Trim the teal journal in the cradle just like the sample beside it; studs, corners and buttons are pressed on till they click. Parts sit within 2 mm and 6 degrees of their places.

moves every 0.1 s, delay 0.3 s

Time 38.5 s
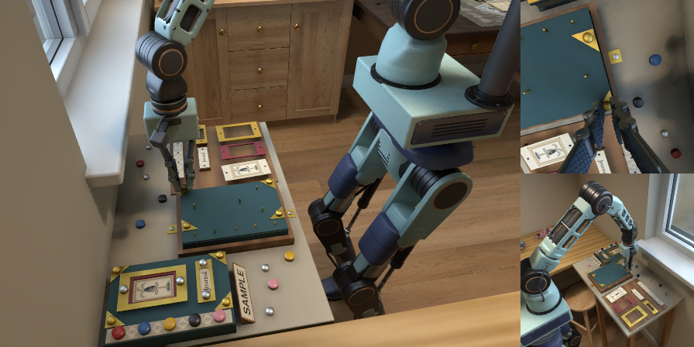C541 R459641411499600500401499483013e511509446

R500508500
R500508500500500500500
R500508499
R500511500
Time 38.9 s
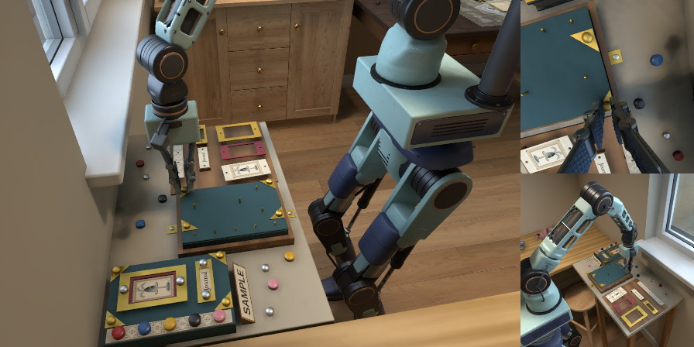C541 R459643411499600499401499484013e510509446

R500515500
R500515500
hold
hold
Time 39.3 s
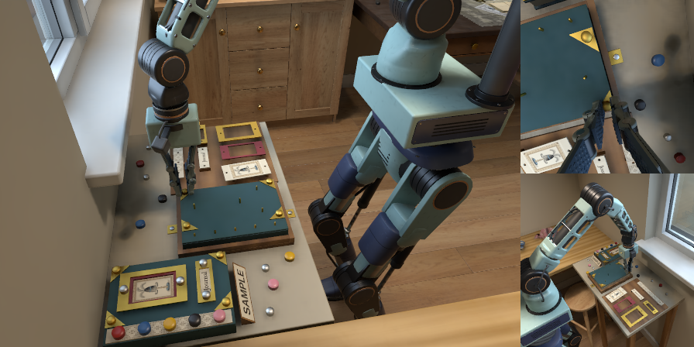C541 R459644411499600500401499484013e509511445

R500508500
R500501500500500500510
R500500500500500500508
hold
hold
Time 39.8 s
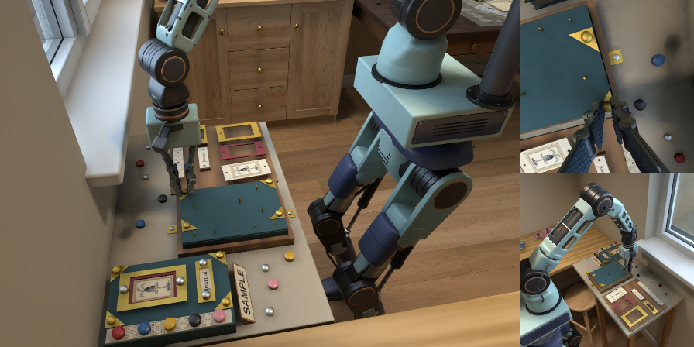C541 R459644411499600500401499484013e509511446

R500498500
R500493501
R500487504500500500515
R502482517
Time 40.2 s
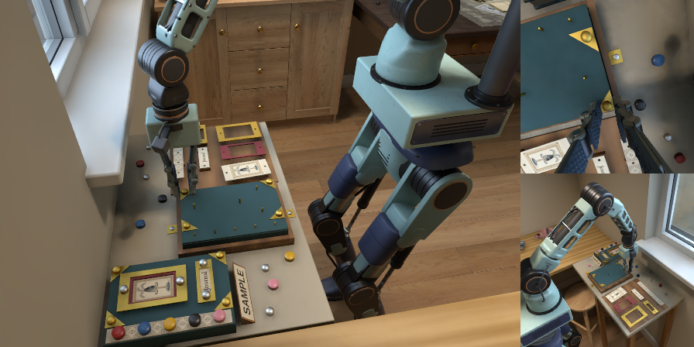C541 R459644411499600500401499484021e510510446

R504481532
R506487545
R507496552
R507501554
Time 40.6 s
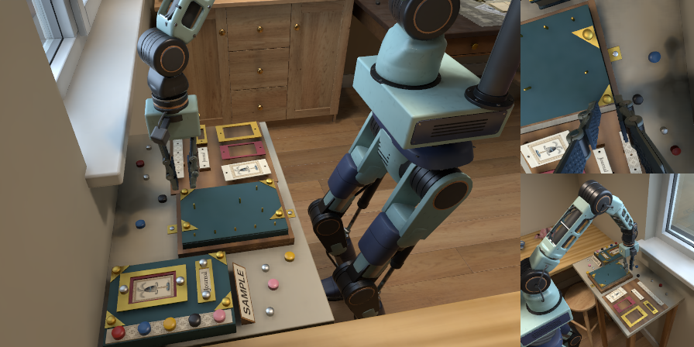C541 R459639414499600500401499484030e512507448

R506502552
R506511545
R504521535
R502523519
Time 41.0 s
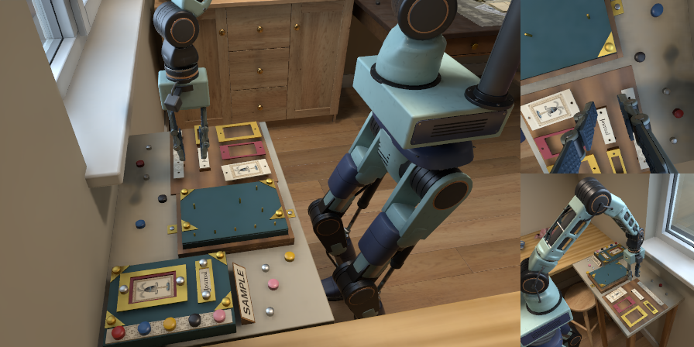C541 R462636435499600500401499484036e517501460

R501518507
R500509501
R500503500500499500500
hold
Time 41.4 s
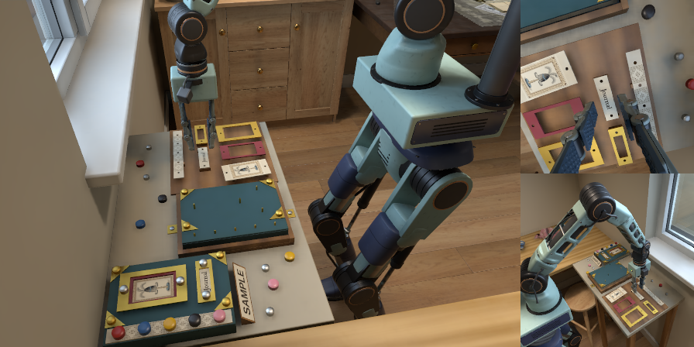C541 R464641450499600500401499484036e516503468

hold
R500502500
R500506500
R500511500
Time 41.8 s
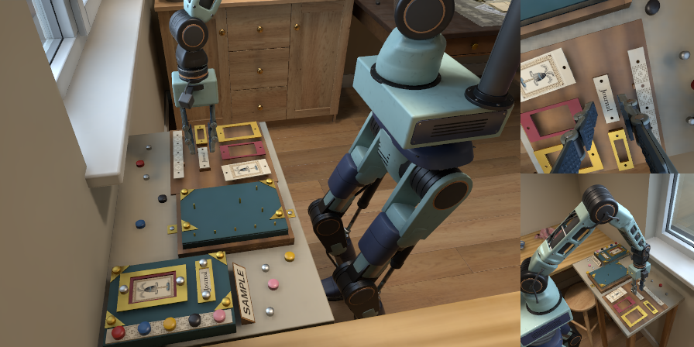C541 R465645451499600499401499483036e515505468

R500513500
R500511500
R500507500
R500504500
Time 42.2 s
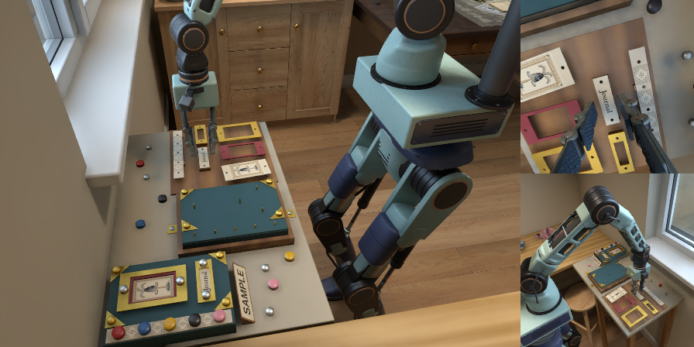C541 R464647451499600500402499483036e514506468

hold
hold
R500499500501500500484
hold
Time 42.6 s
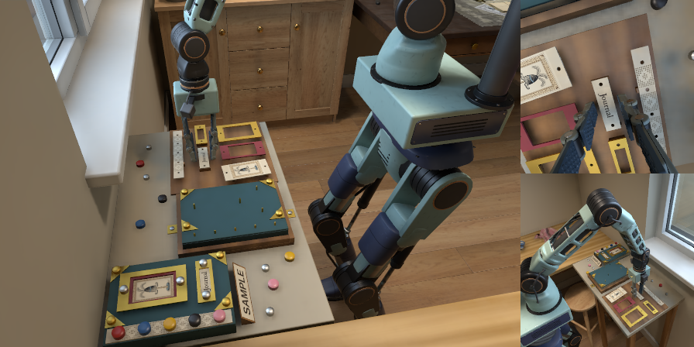C541 R465651451499600500401499483036e512509468

hold
hold
hold
R500494500500500500495
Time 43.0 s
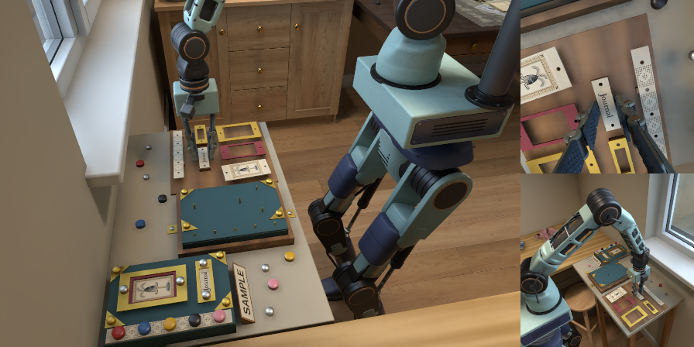C541 R464651450499600500401499483029e512508467

R500486499
R502473497
R506465493
R516471481
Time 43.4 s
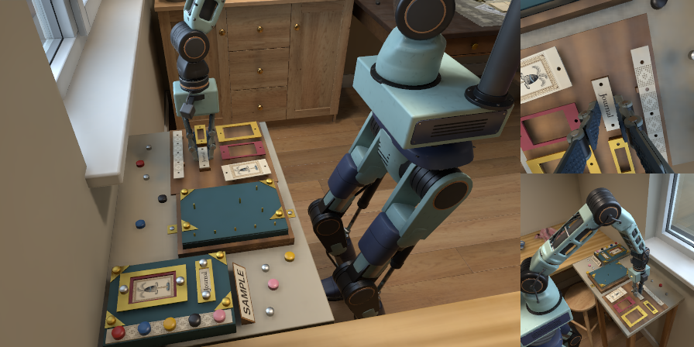C541 R464650451499600500401499483024e512508467

R525482468
R531492460
R533498458
R533500459
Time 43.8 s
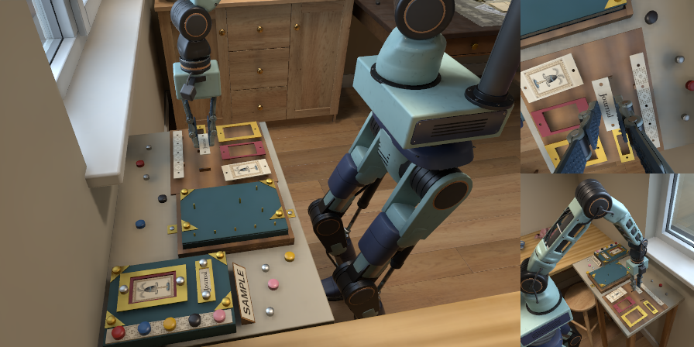C541 R468638447499600500401499483023e520499466

R533500459
R534500458
R533501459
R530504462
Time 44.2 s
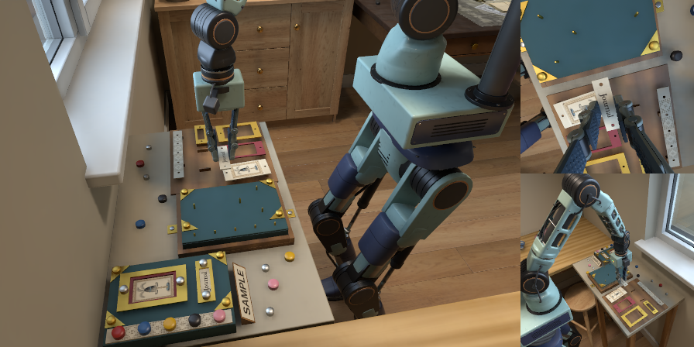C541 R481636429499600501401499483023e525494454

R525507468
R517510479
R508511490
R502507497
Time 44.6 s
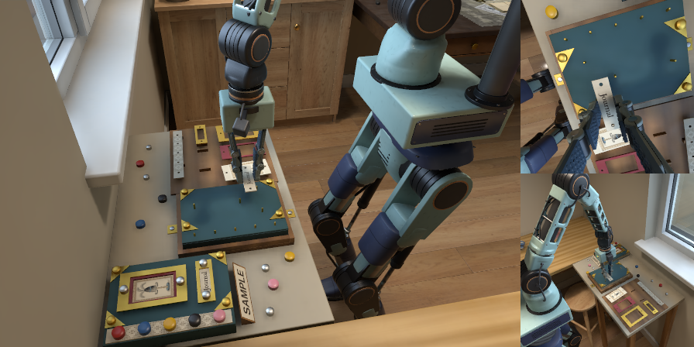C541 R495636411499600501401499483023e529492443

R500502499
R500500500
hold
hold
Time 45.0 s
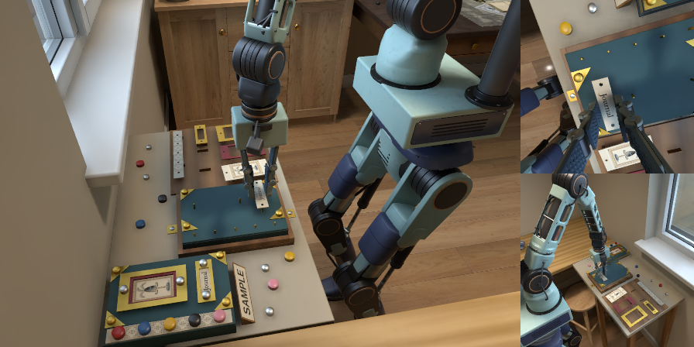C541 R500640405499600500401499483023e528494437

R500502500
R500505500
R500508500
R500508500
R500507500
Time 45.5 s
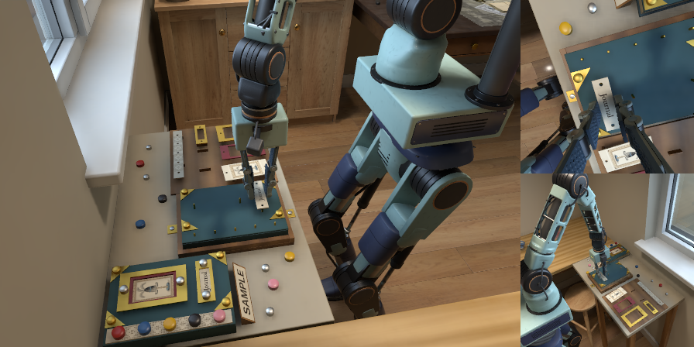C541 R500641405499600500401499483023e528494437

R500506500
R500504500
hold
hold
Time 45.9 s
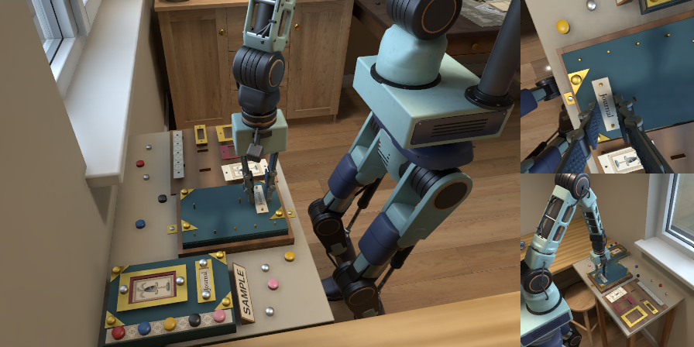C541 R500644405499600500401499483023e526496435

R500501500499500500510
R500501500499500500508
R500501500500500500500
hold
R500498500
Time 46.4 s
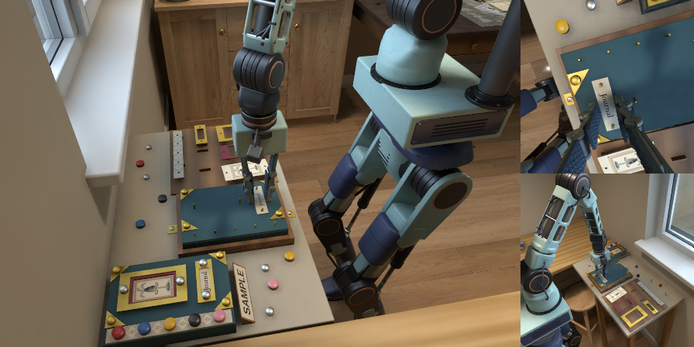C541 R500644405499600500401499483024e525496435

R500492501
R497484507
R491477517
R483480528500500500510
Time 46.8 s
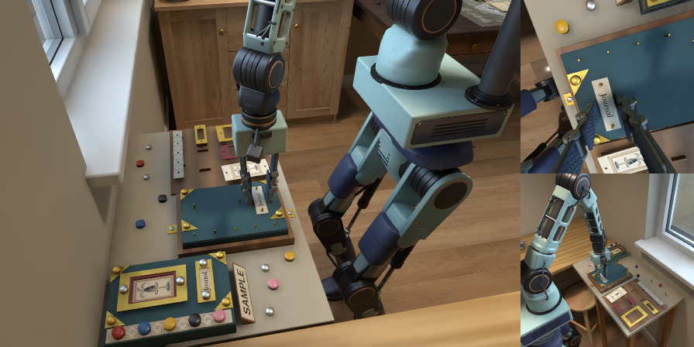C541 R499644405499600500401499483032e526496435

R478490538
R474498543
R473500546
R474500545
